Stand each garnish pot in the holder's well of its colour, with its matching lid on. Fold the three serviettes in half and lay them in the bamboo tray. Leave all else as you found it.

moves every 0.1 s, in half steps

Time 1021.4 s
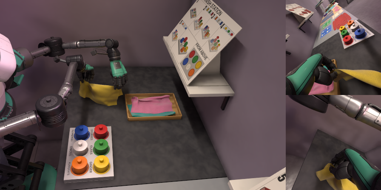C539 R436696509500600500520500598000t517543623i522558626m504557625r487552622l472553609e432650401 L480692495501600498460502592000t516458622i522443626m505443624r487449622l472447609e393663536

R501482498 L501488498500508500500
R502474497500502500500 L501482498500512500500
R502470497 L499480497500516500500
R499474497499502502500 L498482499500514500500
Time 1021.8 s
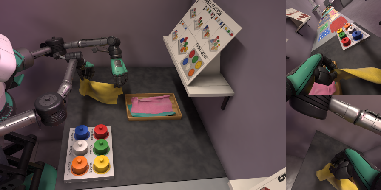C539 R436691509500600500521500598000t517543623i522558626m504557625r487552622l472553609e432648400 L481689495501600498469502595000t516458622i522443626m505443624r487449622l472447609e396662535

R499480497 L501488498500510500500
R501490498 L500494500
hold
hold
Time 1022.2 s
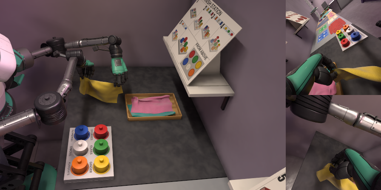C539 R436689509500600500521500598000t517543623i522558626m504557625r487552622l472553609e432647400 L481688495501600498472502596000t516458622i522443626m505443624r487449622l472447609e397662534

hold
hold
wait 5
R499502495 L500504504
R495508490 L500510512500498500500e495496504
